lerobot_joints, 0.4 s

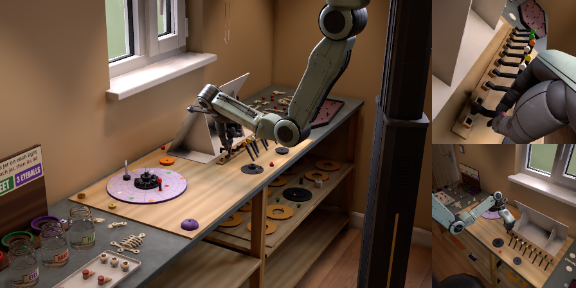R joints 30 16 90 -40 -105 74, 438 -350 87, -11 4 -99, -45 -89 2, 0, tips 19 45 148, 22 67 150, 8 52 80, -13 49 72. Torso joints 689. Base. Camera 281 1857 979, 9 -92 -37, -100 -10 1
{"j1.pos": 29.6, "j2.pos": 15.5, "j3.pos": 89.8, "j4.pos": -39.9, "j5.pos": -105.3, "j6.pos": 73.9, "grip.pos": 0, "thumb_x.pos": 19.3, "thumb_y.pos": 45.1, "thumb_z.pos": 148.2, "index_x.pos": 22.1, "index_y.pos": 67.1, "index_z.pos": 150.0, "middle_x.pos": 8.4, "middle_y.pos": 51.8, "middle_z.pos": 80.3, "ring_x.pos": -13.3, "ring_y.pos": 49.0, "ring_z.pos": 71.8, "t1.pos": 688.6, "forward.pos": 0.0, "left.pos": 0.0, "turn_left.pos": 0.0}

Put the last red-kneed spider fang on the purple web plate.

{"j1.pos": 16.4, "j2.pos": 17.3, "j3.pos": 87.4, "j4.pos": -40.7, "j5.pos": -107.8, "j6.pos": 78.4, "grip.pos": 0, "thumb_x.pos": 20.5, "thumb_y.pos": 54.3, "thumb_z.pos": 145.4, "index_x.pos": 23.5, "index_y.pos": 58.0, "index_z.pos": 147.0, "middle_x.pos": 8.4, "middle_y.pos": 52.8, "middle_z.pos": 77.0, "ring_x.pos": -13.3, "ring_y.pos": 50.0, "ring_z.pos": 68.6, "t1.pos": 688.6, "forward.pos": 0.0, "left.pos": 0.0, "turn_left.pos": 0.0}
